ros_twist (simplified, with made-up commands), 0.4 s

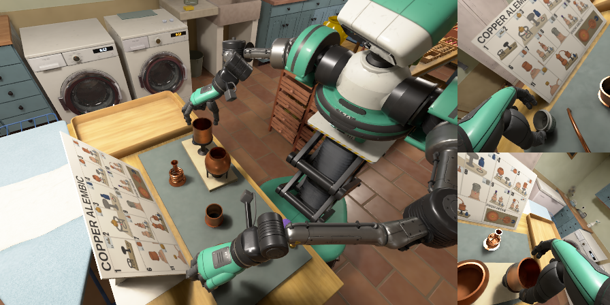R 458 -323 183, -1 -3 -100, 73 -68 1, 73, tips 15 3 125, 24 90 125, 6 91 125, -10 40 66, -21 39 59. L 705 43 87, 0 -1 -100, -87 50 0, 54, tips 15 -12 125, 24 -81 125, 6 -81 125, -10 -40 66, -21 -39 59. Camera 818 180 694, -48 -49 -73, -75 66 5

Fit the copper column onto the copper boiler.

right_twist: {linear: {x: 0.093, y: 0.162, z: 0.021}, angular: {x: 0.02, y: 0.00, z: 1.03}}
right_gripper: {position: 0.061}
right_thumb: {thumb_x: 0.000, thumb_y: 0.004, thumb_z: 0.000}
right_index: {index_x: 0.001, index_y: -0.008, index_z: 0.000}
right_middle: {middle_x: 0.000, middle_y: -0.005, middle_z: 0.000}
right_ring: {ring_x: 0.000, ring_y: 0.000, ring_z: -0.003}
right_little: {little_x: -0.001, little_y: 0.000, little_z: -0.003}
left_twist: {linear: {x: 0.000, y: 0.000, z: 0.000}, angular: {x: 0.00, y: 0.00, z: 0.00}}
left_gripper: {position: 0.054}
left_thumb: {thumb_x: 0.000, thumb_y: 0.000, thumb_z: 0.000}
left_index: {index_x: 0.000, index_y: 0.000, index_z: 0.000}
left_middle: {middle_x: 0.000, middle_y: 0.000, middle_z: 0.000}
left_ring: {ring_x: 0.000, ring_y: 0.000, ring_z: 0.000}
left_little: {little_x: 0.000, little_y: 0.000, little_z: 0.000}
